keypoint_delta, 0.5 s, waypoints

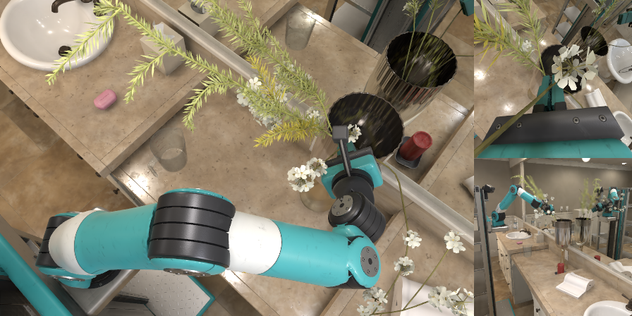R 219 653 297, 17 48 86, 84 -52 13, 3. Camera 1269, 0 92 39, 100 0 0

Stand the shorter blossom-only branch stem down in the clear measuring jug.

R429322453526494500534490493
